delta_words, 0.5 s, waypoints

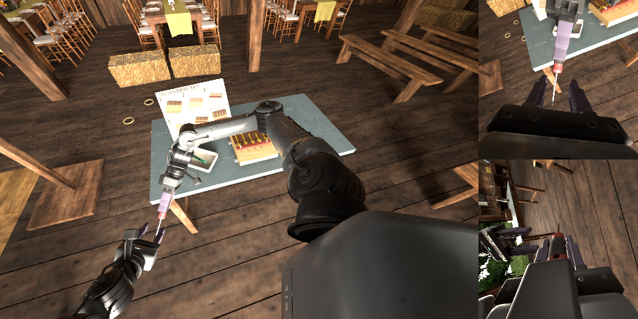R -279 611 241, -33 58 -75, -10 76 64, 32. L -282 586 149, -6 63 77, 94 29 -17, 44. Head -81 53. Camera 819, 0 80 60, 100 0 0

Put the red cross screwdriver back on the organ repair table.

R near 1 tipaway 0 close 31 L down 1 away 10 tipaway 0
